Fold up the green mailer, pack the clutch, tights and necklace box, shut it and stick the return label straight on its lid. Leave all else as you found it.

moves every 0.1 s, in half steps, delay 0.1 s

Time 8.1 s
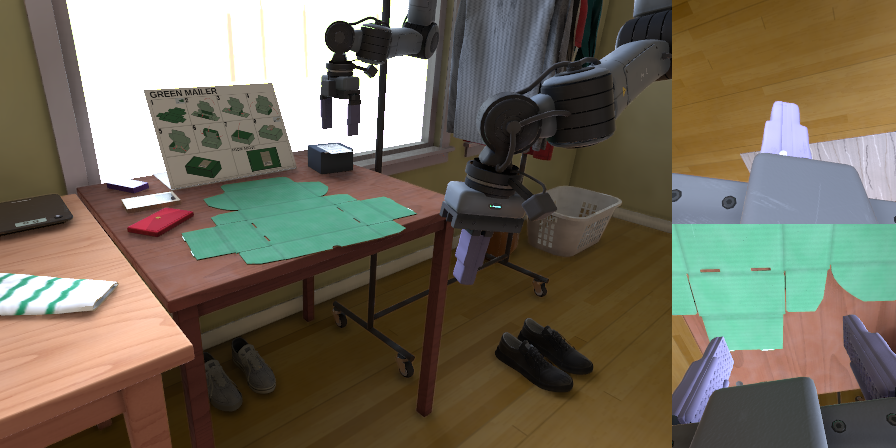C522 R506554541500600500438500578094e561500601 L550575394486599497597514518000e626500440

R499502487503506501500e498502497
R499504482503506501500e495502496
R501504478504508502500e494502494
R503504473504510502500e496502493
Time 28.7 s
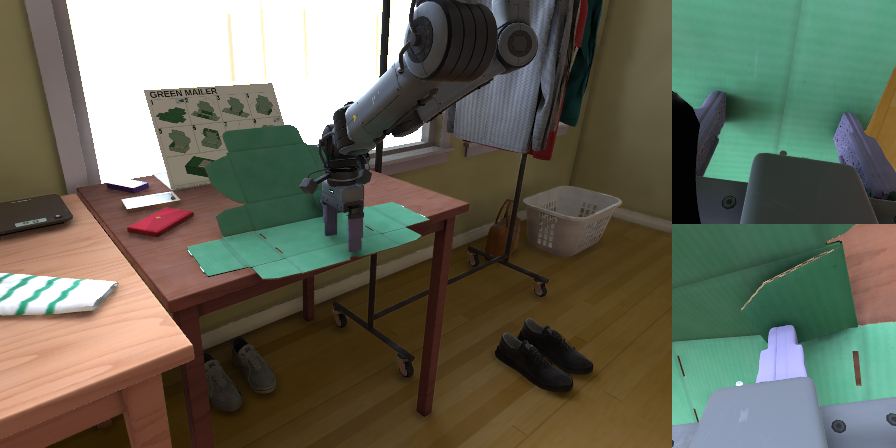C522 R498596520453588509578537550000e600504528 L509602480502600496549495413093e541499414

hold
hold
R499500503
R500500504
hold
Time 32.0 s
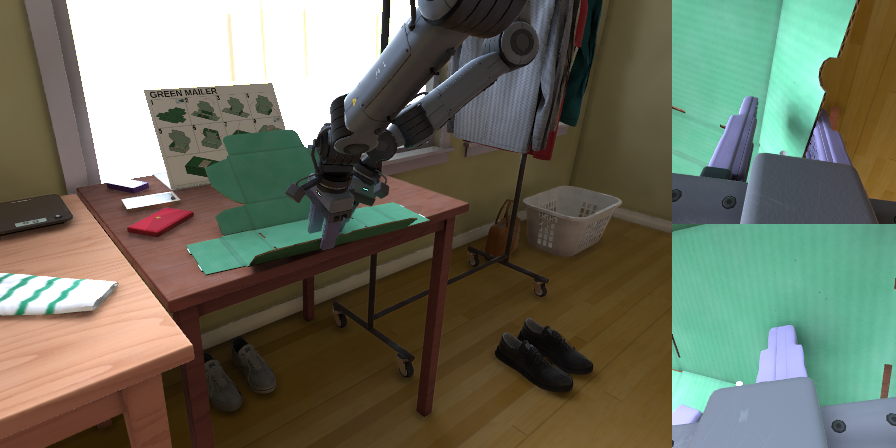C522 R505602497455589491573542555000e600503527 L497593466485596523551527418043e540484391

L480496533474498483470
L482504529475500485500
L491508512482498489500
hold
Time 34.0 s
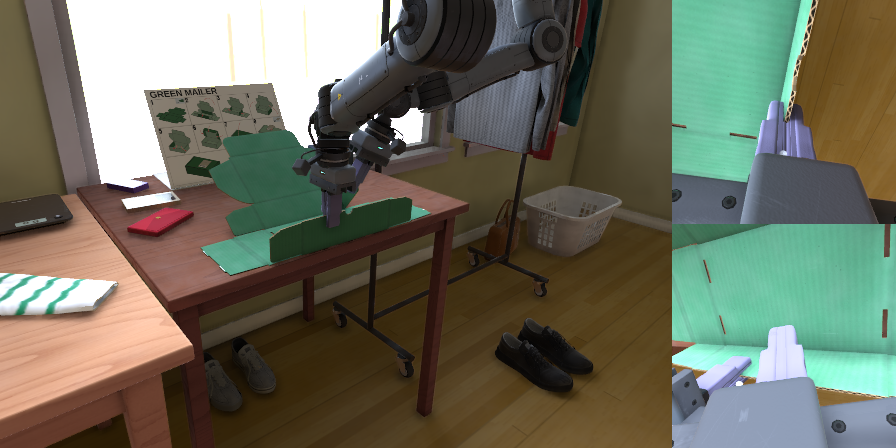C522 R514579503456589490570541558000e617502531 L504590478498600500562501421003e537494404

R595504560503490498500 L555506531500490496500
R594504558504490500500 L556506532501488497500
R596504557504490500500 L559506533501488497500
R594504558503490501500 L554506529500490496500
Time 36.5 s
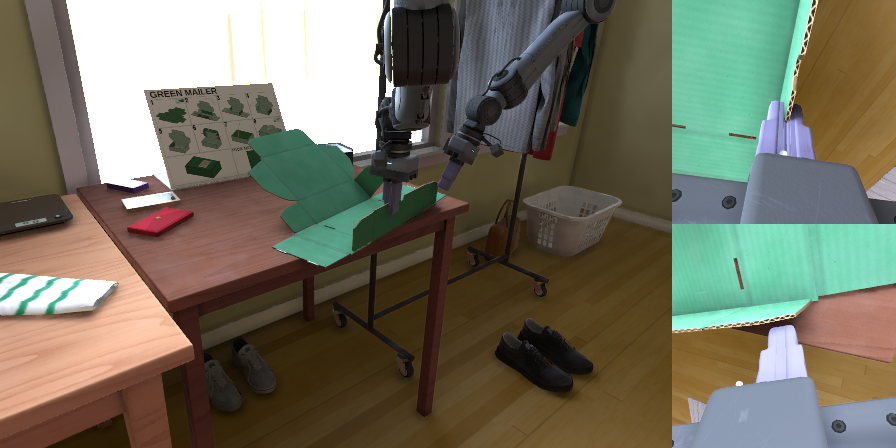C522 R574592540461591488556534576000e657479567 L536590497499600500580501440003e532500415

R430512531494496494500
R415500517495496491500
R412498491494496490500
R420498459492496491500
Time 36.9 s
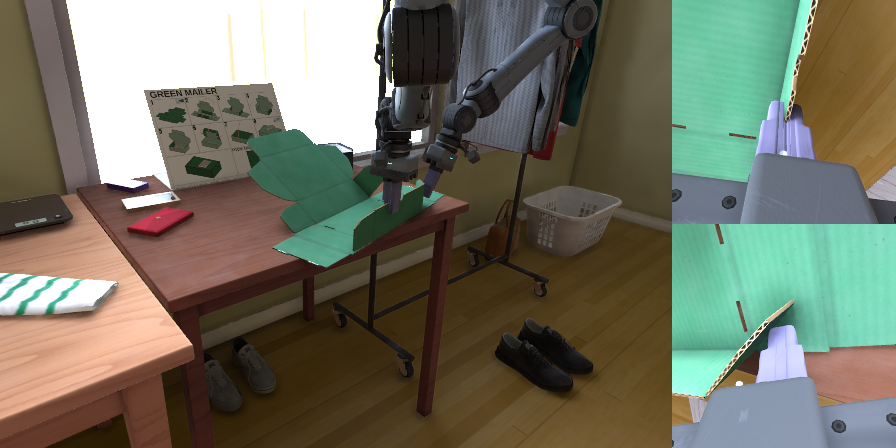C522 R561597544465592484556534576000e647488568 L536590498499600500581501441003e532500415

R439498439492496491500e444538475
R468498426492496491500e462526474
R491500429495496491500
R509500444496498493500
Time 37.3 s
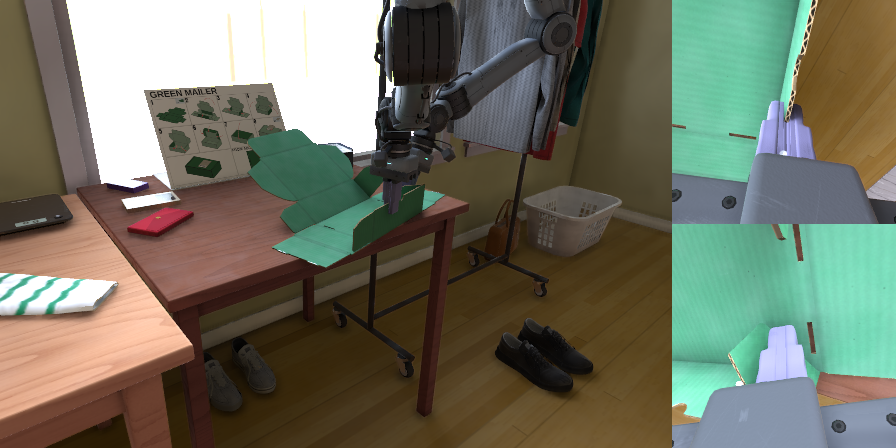C522 R548597533472594478556534576000e636496563 L536590497499600500580501440003e532500415

R509498464495498496500
R507500484
R499498498500500500500
R483480515506502503500
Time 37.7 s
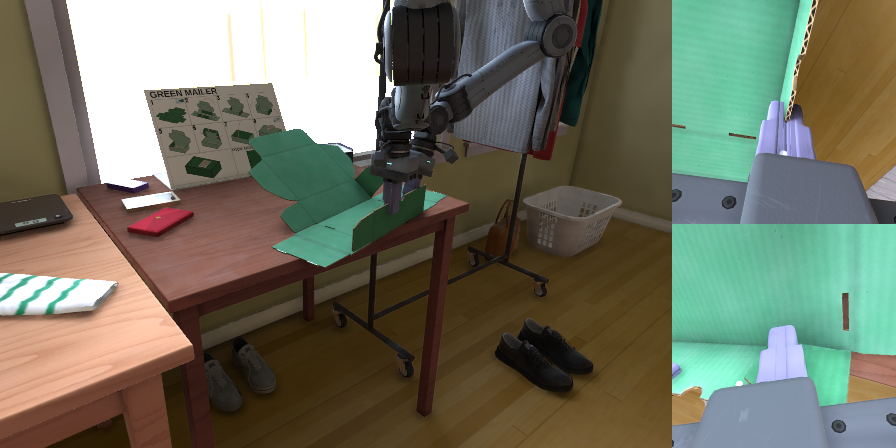C522 R549597524476594475556534575000e635497559 L536590497499600500580501440003e532500414

R468458533512498505540
R465440535520470502540
R466428529525440499540
R469432530529422497540
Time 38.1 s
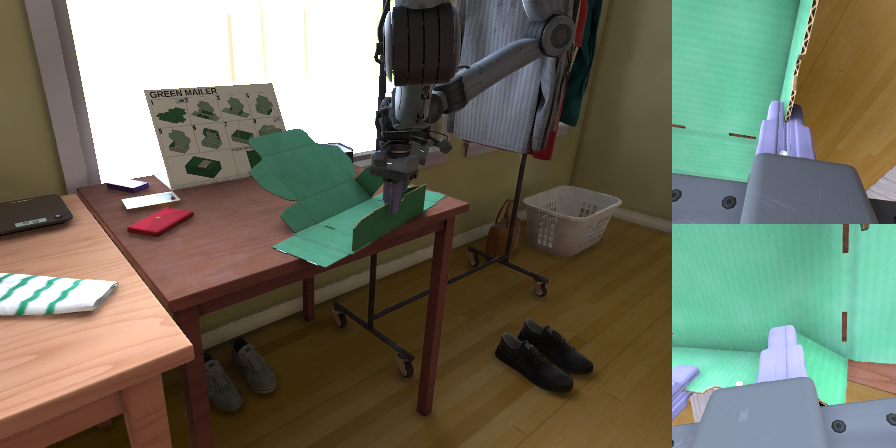C522 R544589529476595481548528583000e634497563 L536590497499600500580501440003e532500415

R473446537527414496540
R471470549524410493540
R467494563519410493540
R465508571518410492527
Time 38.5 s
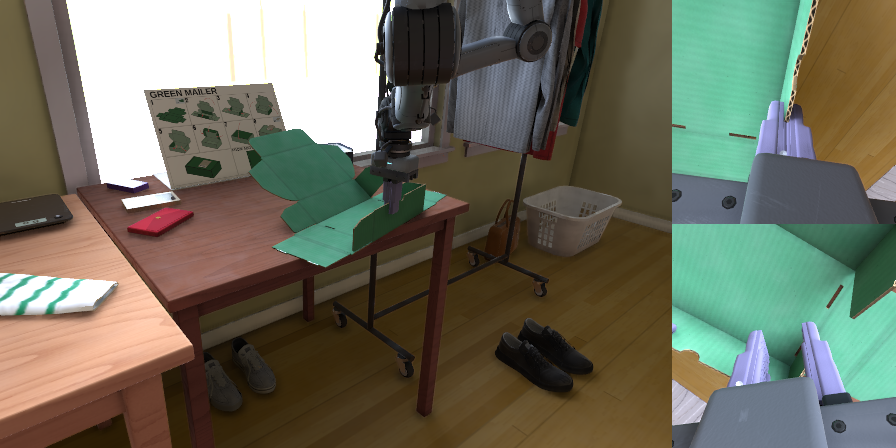C522 R537577537488599490489509599038e623500570 L536590497499600500580501440003e532500415

R467514570516410491500e410510532
R469520562514420492500
R476526551512436493500
R492530526507464496500
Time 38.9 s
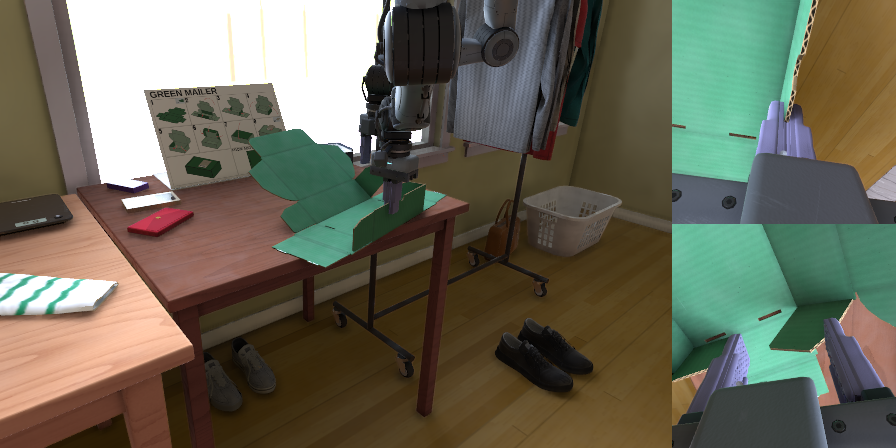C522 R530579552497600498430500572065e606502578 L536590497499600500580501440003e532500415

R505526501
R521512485
R529496478500500500500
R536490474
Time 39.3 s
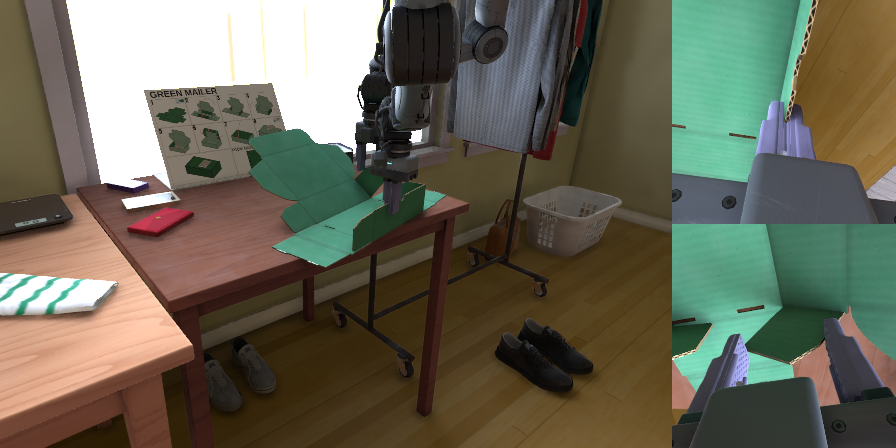C522 R530584554499600500420499560065e603500582 L536590497499600500580501440003e532500415

R535492473
R535498473
R536504474
R536510474
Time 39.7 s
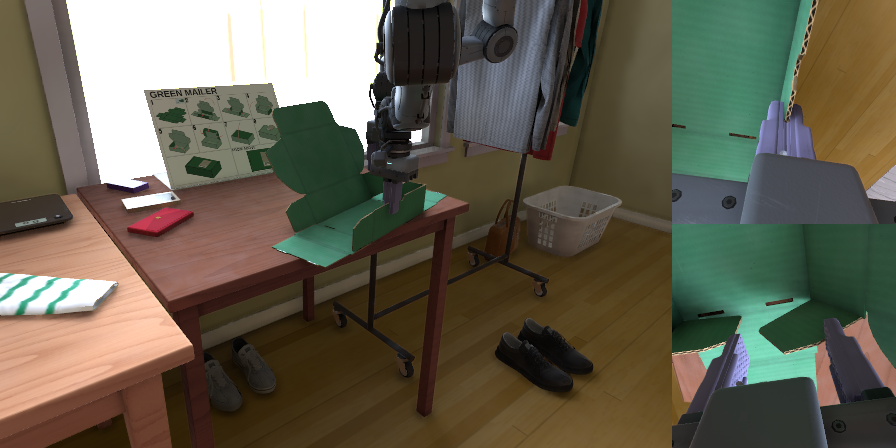C522 R537583549499600501420499559065e609500582 L536590497499600500580501440003e532500415

R533514476
R524520481
R515522489
R505516497
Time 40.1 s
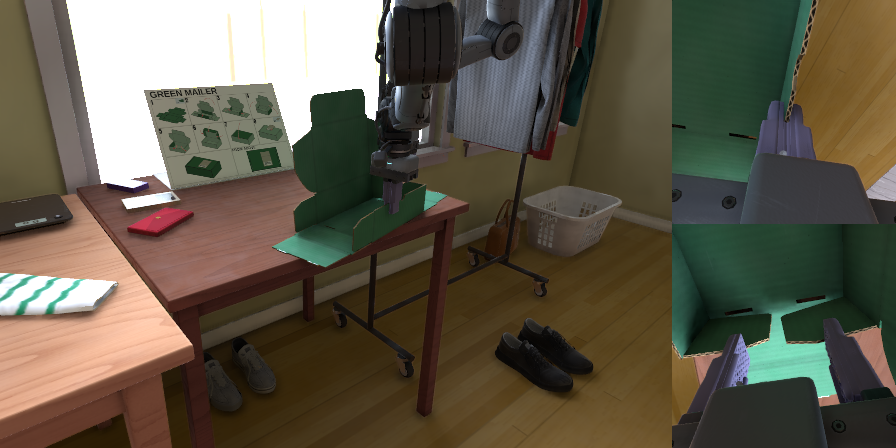C522 R544585543499600501420499559064e612498584 L536590497499600500580501440003e532500415

hold
hold
R501514497499498498500
R498514497499494498500 L500502500500500500519
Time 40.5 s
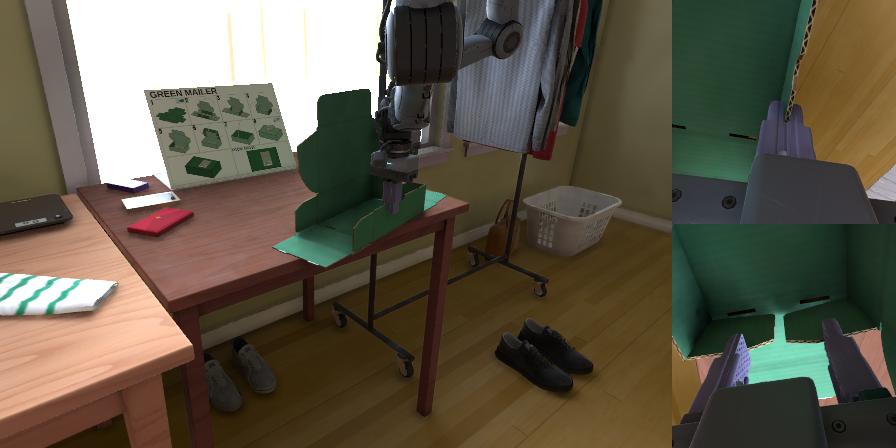C522 R545585543499600501420499559063e612498585 L536590497500600500580500440003e533500414

hold
hold
hold
hold
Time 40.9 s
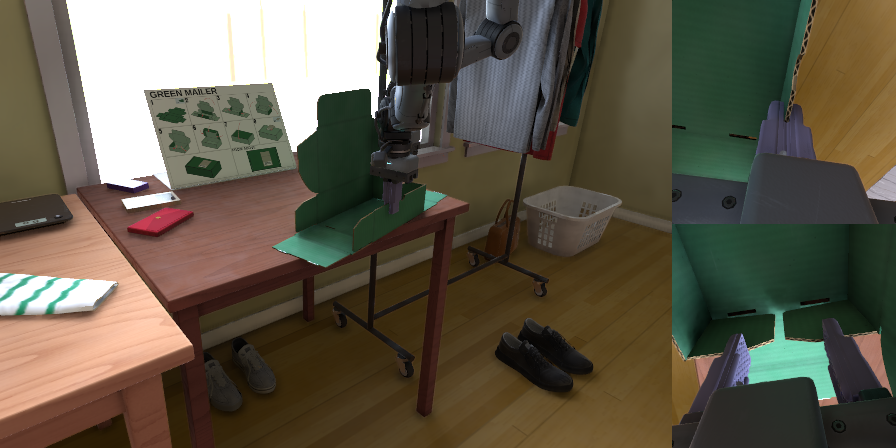C522 R544585543499600501418499558063e612498585 L536590497500600500580501440003e533500414

hold
hold
L498500501
hold
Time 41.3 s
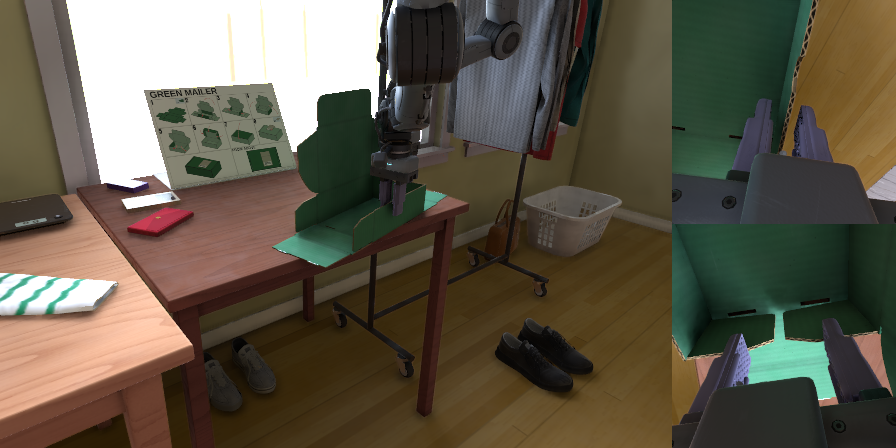C522 R544585543499600501418499558063e612498585 L536591497500600500580500440022e533500415

hold
L499496498
L499478494
L497458490
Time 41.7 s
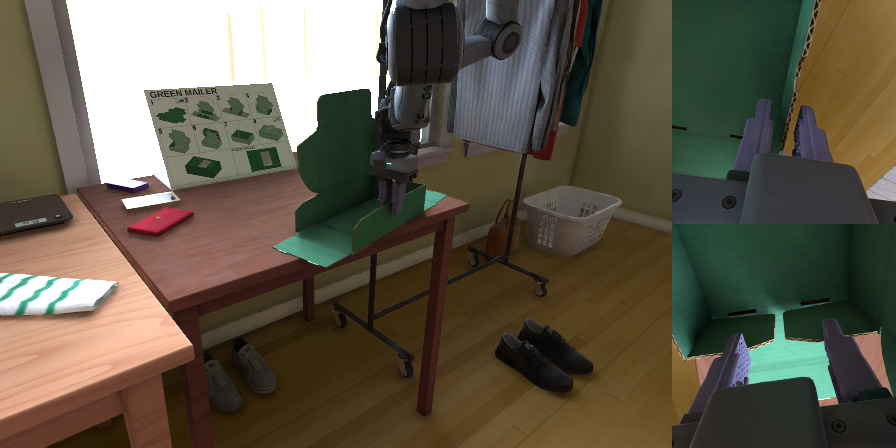C522 R544585543499600501418499558063e612498584 L536590497500600500580501440022e533500415

L495446487
L495444487
L498464489
hold
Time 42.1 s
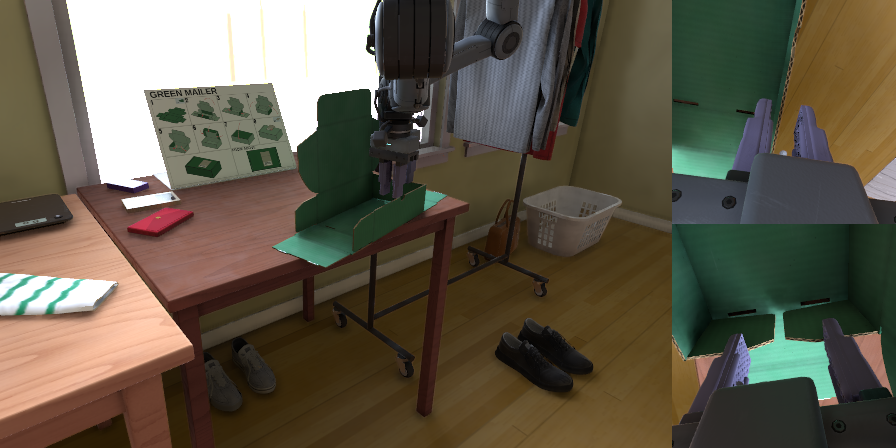C522 R544585543499600501418499558063e612498584 L535579495500600500580501440022e529498410

hold
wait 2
L499500498500498500500
L495500496502492499500
L493500492503486501500
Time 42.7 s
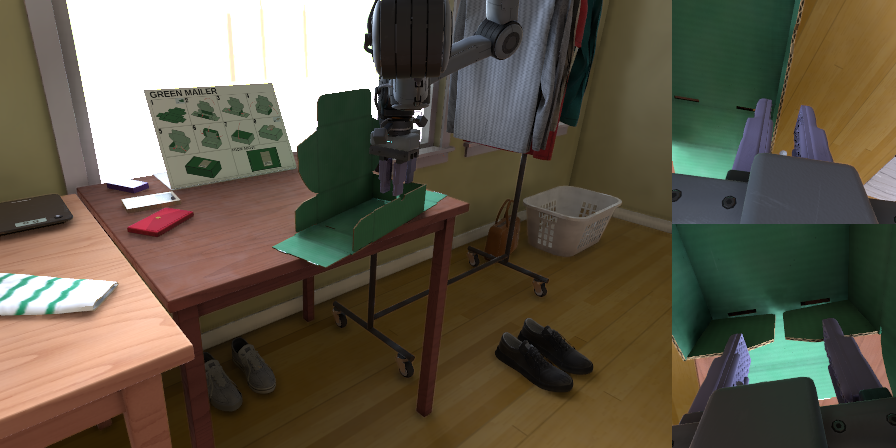C522 R544585543499600501418499558063e612498584 L535578495500600500580500440022e528497409

L492502486504478502500e497492483
L487502482506472503500e491488477
L485500479508466502500e492484470
L482498478510460501500e490480467
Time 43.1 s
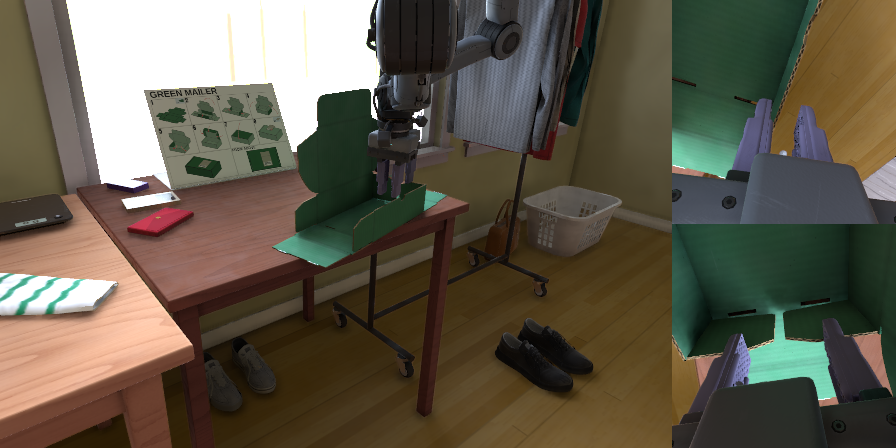C522 R544585543499600501418499558063e612498584 L533579493498600504589503454022e528495405

L481496476512456500500e488476463
L480494474513452499500e487472461
L483492475515450498500e486470460
L485490474516448495500e484468461
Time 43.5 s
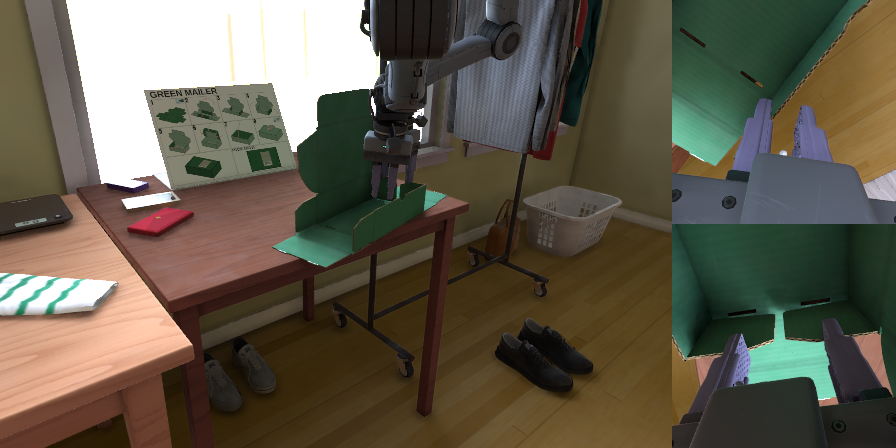C522 R544585543499600501418499558063e612498584 L529578488495599511599506486022e526490398

L484486477517446493500e483464459
L487484478517446490500e482464462
L490482478518448487500e481462463
L492480479519450484500e480462465
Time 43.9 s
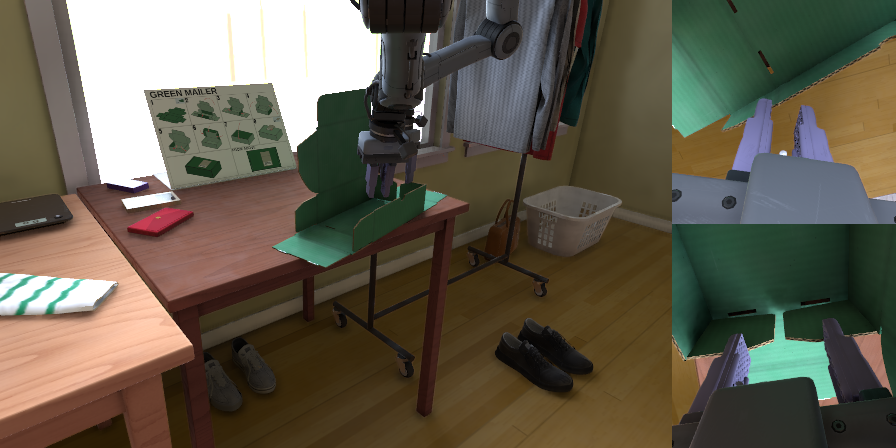C522 R544585543499600501418499558063e612498584 L526575483494597522596500527022e522483389

L494478482516452484500e479462468
L498478485515456482500e480466474
L499478487515462482500e481466476
L501480490513466483500e482470481
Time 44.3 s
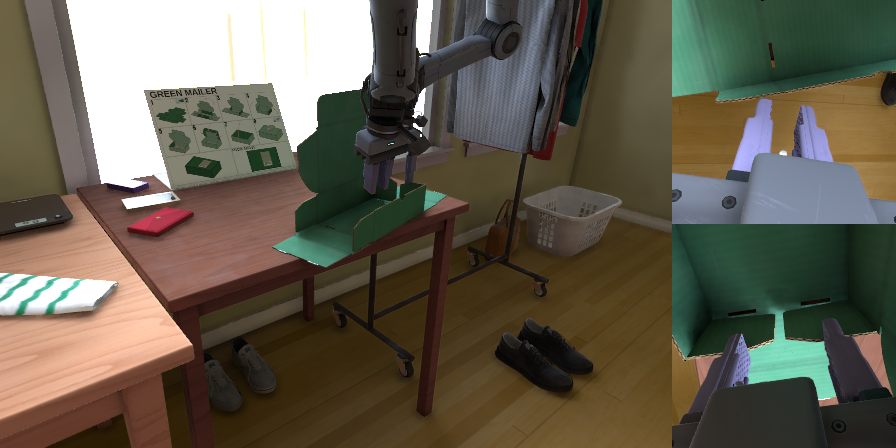C522 R544585543499600501418499557063e612498584 L525570479496595532580484558022e518475382

L502482492510470485500e484476484
L502484492508476486500
L503486494506482487500
L502490496504488491500
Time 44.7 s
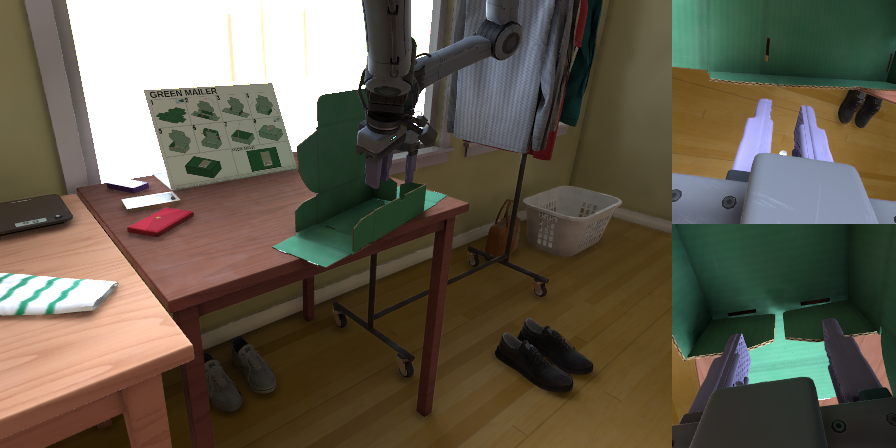C522 R544585543499600501418499557063e612498584 L526566477499592539562470572022e514469378

L499496498502492496500
hold
hold
hold
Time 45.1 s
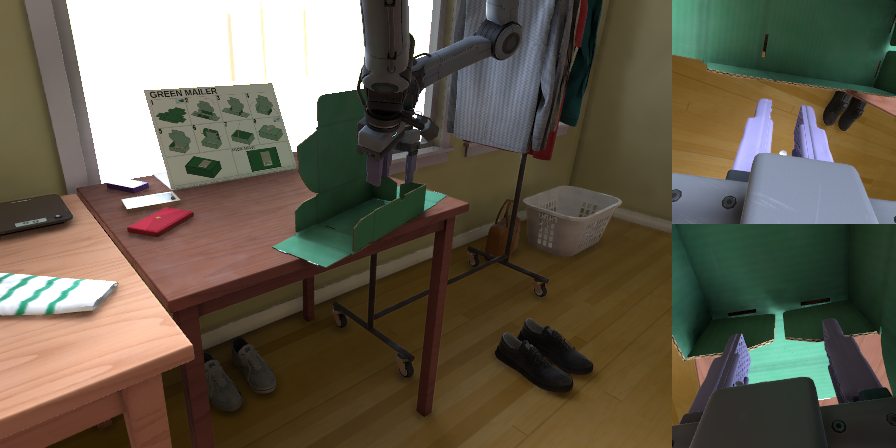C522 R544585543499600501418499557063e612498584 L526565477500591541556466576022e514467377

L490538476500500500478
L481576456
L480590454
L485588467
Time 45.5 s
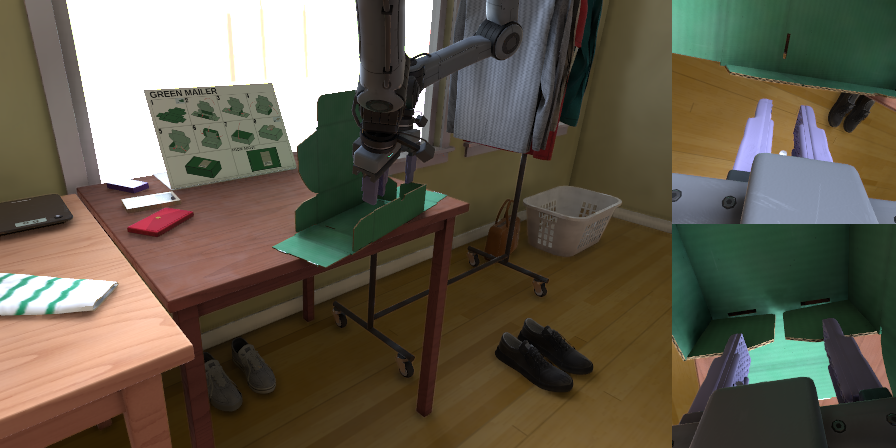C522 R544585543499600501418499557063e612498584 L523575471500591541556465576014e514468378

L491584480
L494578494
L476558514496502498500
L457538534495502496500
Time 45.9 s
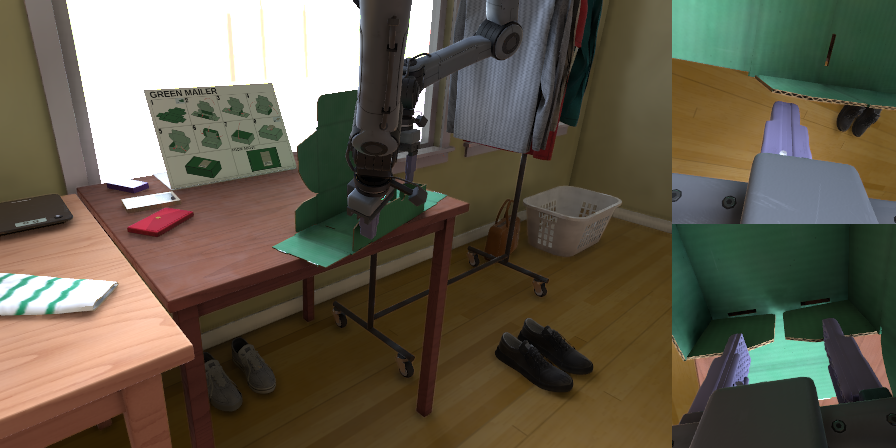C522 R544585543499600501418499557063e612498584 L521593468501591541556465575000e518476383

L451518559494502494500
L465504578493504492500e474544555
L487498589492506491500
L514498587492504491500
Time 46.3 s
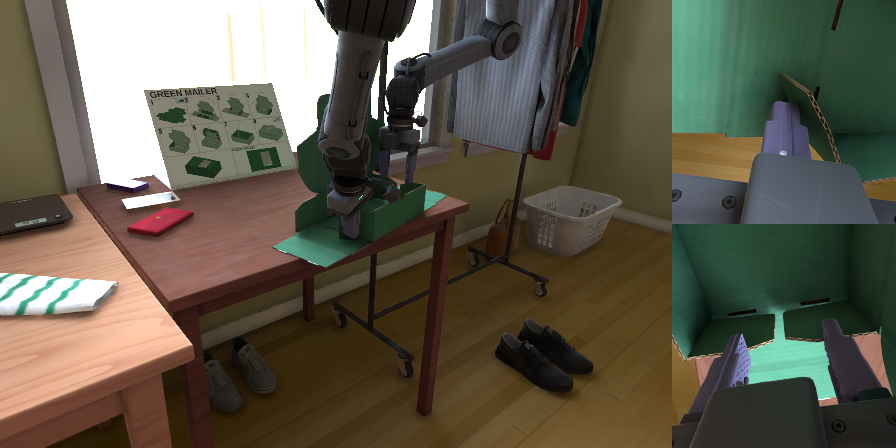C522 R544585543499600501418499557063e612498584 L513597482506593537556466575000e514485393

L547498572491504489500
L565498552491504489500
L567500528495504491500
L558500508496504493500
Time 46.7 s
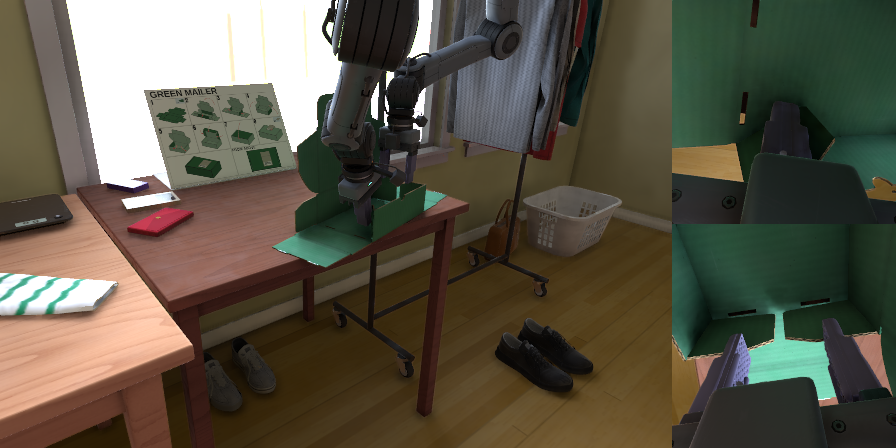C522 R544585543499600501418499557063e612498585 L523597497515594531556466576000e516494405

L533500497
L504498500500500500500
L475500501504498502500
L445498504506496506500
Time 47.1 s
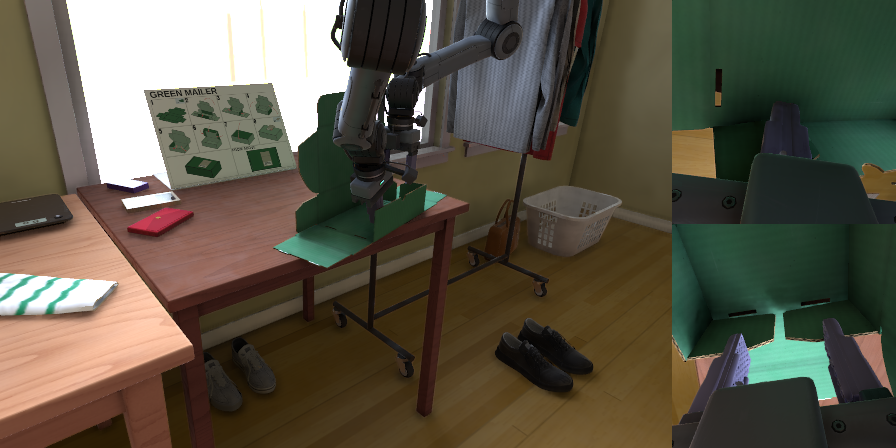C522 R544585543499600501418499557063e612498584 L528597497517594530556466575000e518495406

L415496510510496506500
L405494507515496503500e459490496
L406494478517496497500
L416496447518498492500
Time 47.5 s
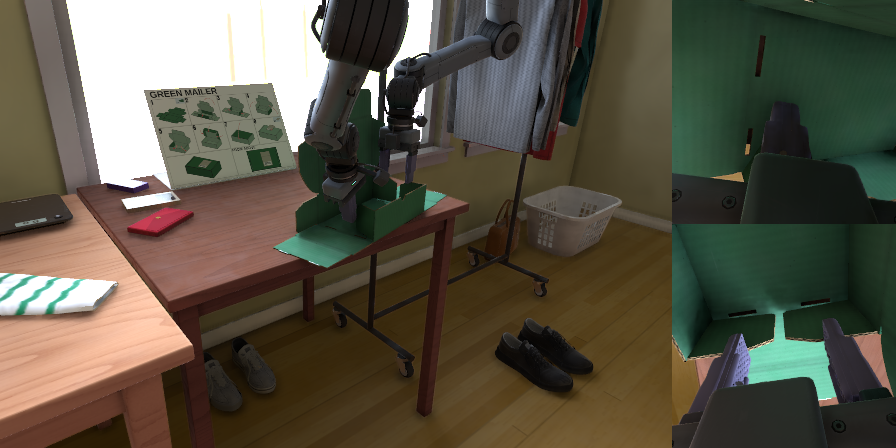C522 R544585543499600501418499557063e612498584 L510596498513591539555460574000e513494406

L425500430517500490500
L425500430515500489500
L418500446516500488500
L410500469516500488500
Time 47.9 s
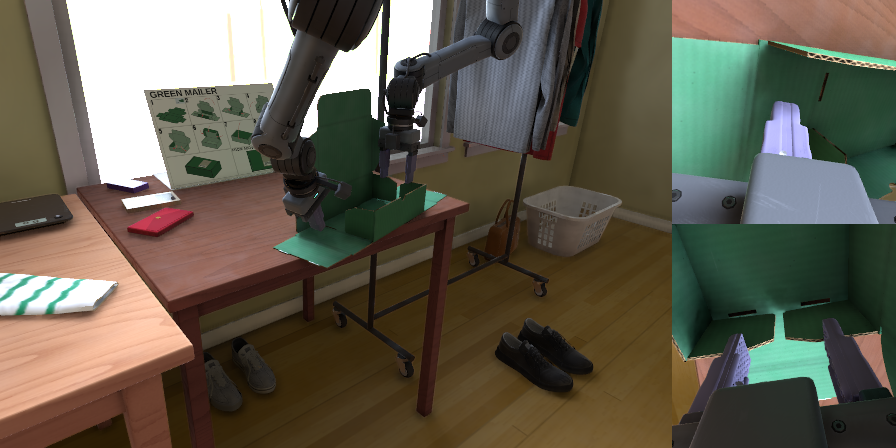C522 R544585543499600501418499557063e612498584 L493595484520584550551447568000e504487399

L410500508515500489500
L419500543511500491500
L455502566508500493500
L494506566
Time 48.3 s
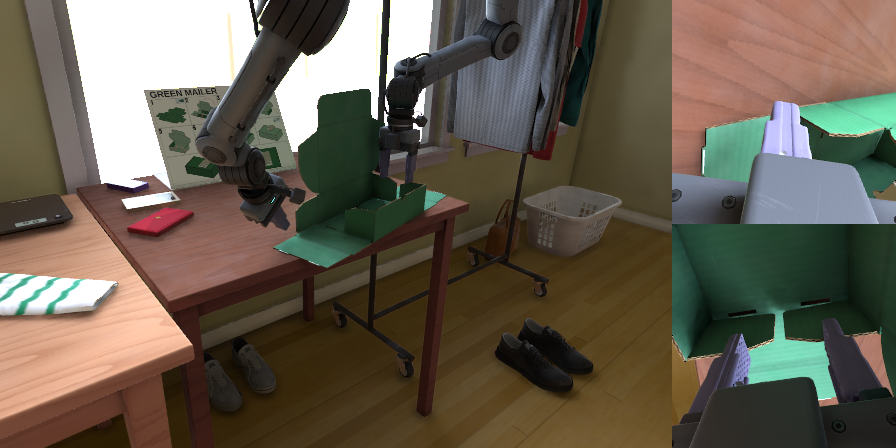C522 R544585543499600501418499557063e612498584 L474595488525577559546437562000e494488407

L535508544499500503500
L558506517495498507500
L577506485488496516500
L581502472485494525500
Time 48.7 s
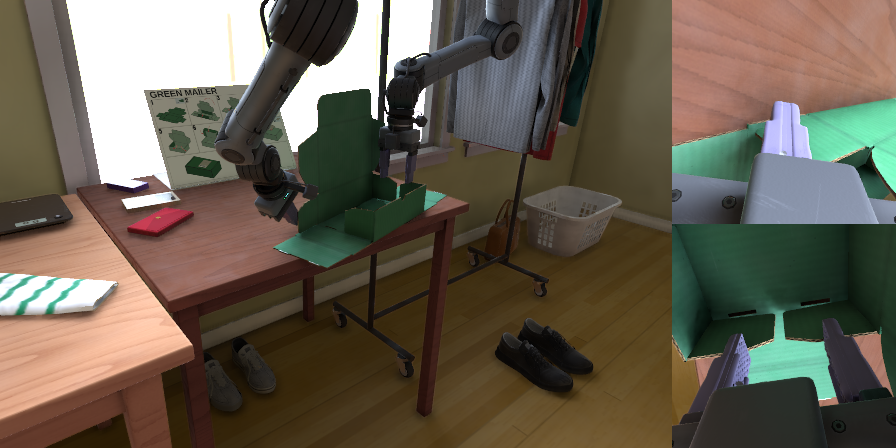C522 R544585543499600501418499557063e612498585 L483597496523579557548440564000e497492412

L587500486484492528500e565490448
L584500513484492528500
L575498542489492525500
L561498561496492521500
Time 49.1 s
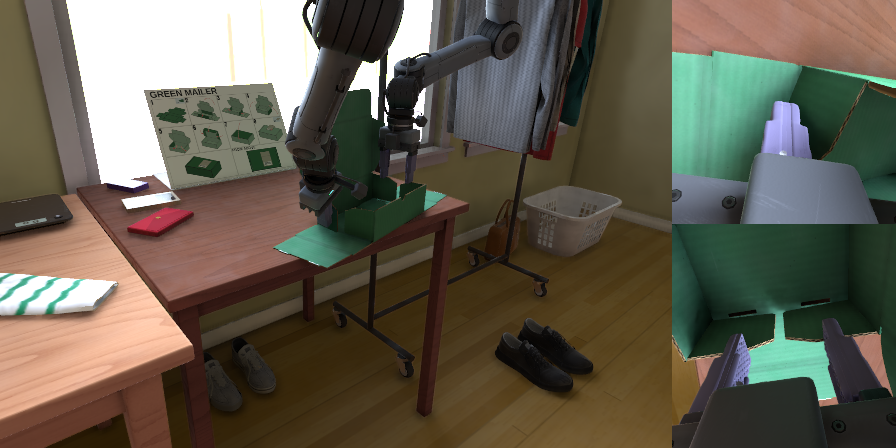C522 R544585543499600501418499557063e612498584 L501597496503587548554458573000e511491402

L533500573
L507500572500500504500
L489498557
L492500535
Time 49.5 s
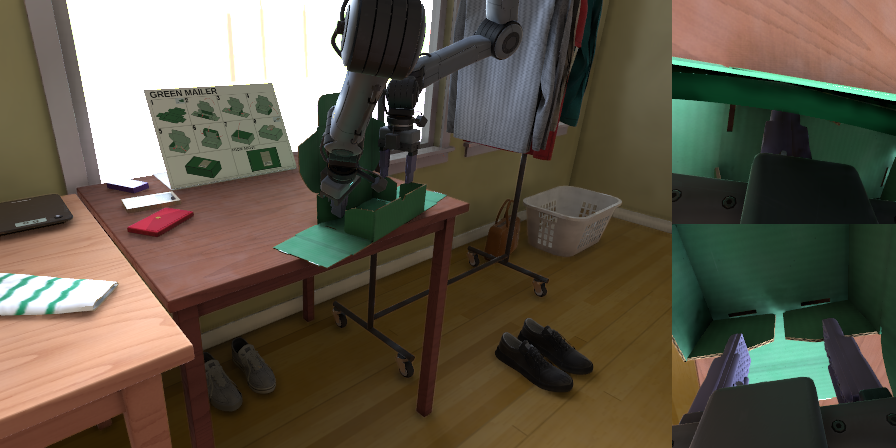C522 R544585543499600501418499557063e612498584 L506597511495588548555463574000e519497410

L495500515
L498496501500500500500
L522482474495502496500
L547466449488504491500
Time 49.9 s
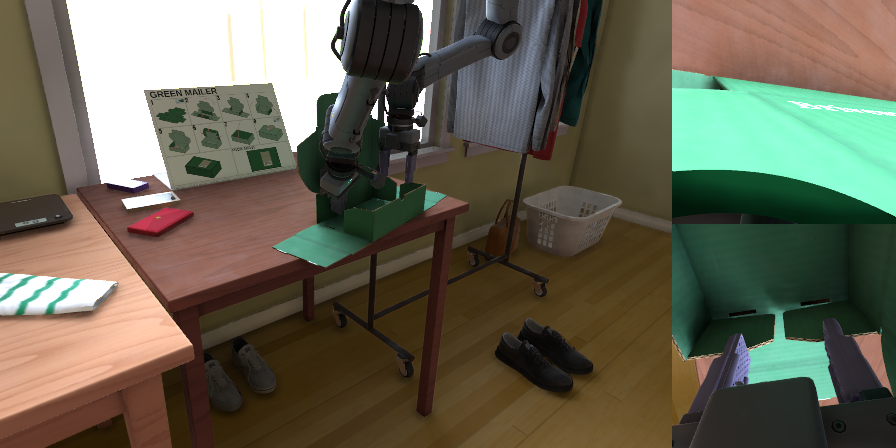C522 R544585543499600501418499558063e612498585 L506596514496588547556463574000e519498413

L550440447487506486500e493472448
L530420460492506486500
L501430446499504487500
L483454427506504487500
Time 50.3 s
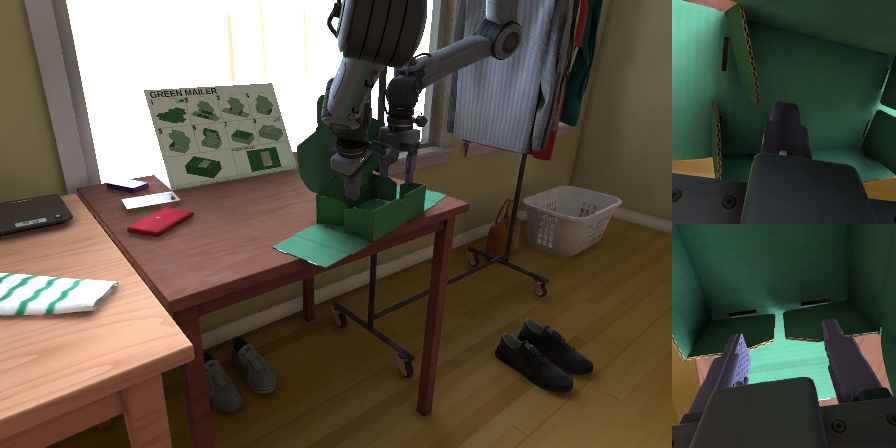C522 R544585543499600501418499557063e612498584 L515582503506591541555463575000e518493402

L469480411512502488500
L461498405515500489500
L460506403515500489500
L461506409513500490500
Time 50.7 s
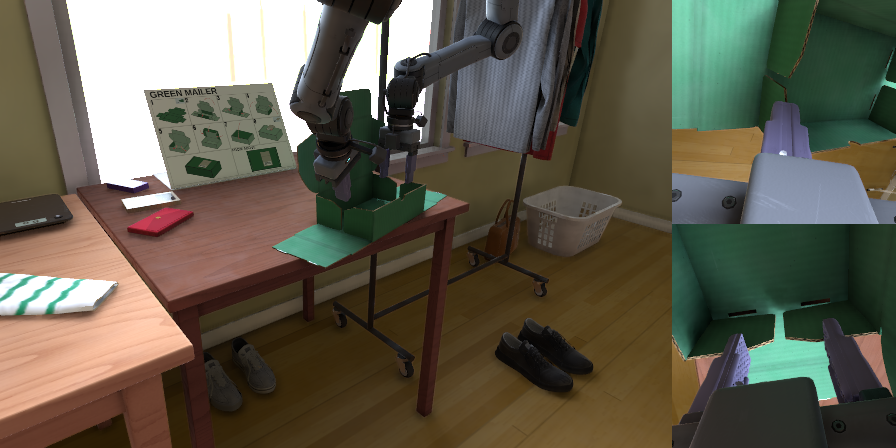C522 R544585543499600501418499557063e612498585 L508578484514586548552452570000e511480388

L477504444
hold
hold
L500500500500500500500
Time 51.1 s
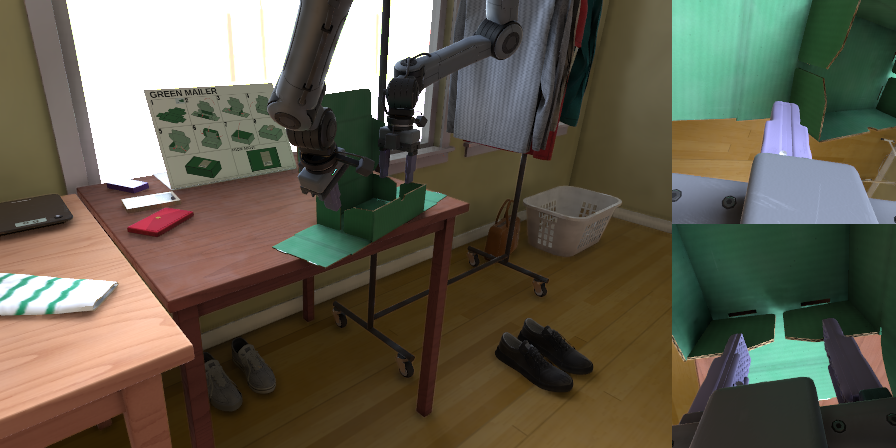C522 R544585543499600501418499557063e612498584 L504579474517584552551447568000e508472382

hold
L496504493502500499500
L475516466506500494500
L449530437511500491500
L437534423515500489500
